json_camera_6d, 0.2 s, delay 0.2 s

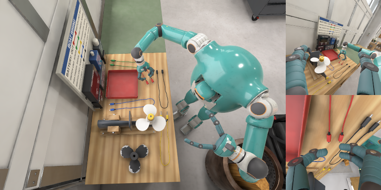R 35 -128 1144, 32 59 74, 83 -55 7, 26, tips 0 -22 129, 12 21 131, -12 21 131. L 230 134 633, -76 -55 35, 61 -78 9, 126, tips 0 75 145, 12 -74 147, -12 -74 147. Base. Camera 1063, -1 -40 -92
{"right": {"position": [0.035, -0.128, 1.144], "rotation": [-0.447, -0.596, 0.666, 0.835, -0.546, 0.072], "gripper": 0.026, "thumb": [0.000, -0.022, 0.129], "index": [0.012, 0.021, 0.131], "middle": [-0.012, 0.021, 0.131]}, "left": {"position": [0.230, 0.134, 0.633], "rotation": [-0.225, -0.281, -0.933, 0.615, -0.784, 0.088], "gripper": 0.126, "thumb": [0.000, 0.075, 0.145], "index": [0.012, -0.074, 0.147], "middle": [-0.012, -0.074, 0.147]}, "base": [0.000, 0.000, 0.000]}

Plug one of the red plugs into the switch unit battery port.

{"right": {"position": [0.036, -0.120, 1.164], "rotation": [-0.466, -0.589, 0.660, 0.826, -0.557, 0.086], "gripper": 0.025, "thumb": [0.000, -0.023, 0.129], "index": [0.012, 0.021, 0.131], "middle": [-0.012, 0.021, 0.131]}, "left": {"position": [0.229, 0.134, 0.634], "rotation": [-0.225, -0.280, -0.933, 0.615, -0.784, 0.087], "gripper": 0.126, "thumb": [0.000, 0.075, 0.145], "index": [0.012, -0.074, 0.147], "middle": [-0.012, -0.074, 0.147]}, "base": [0.000, 0.000, 0.000]}
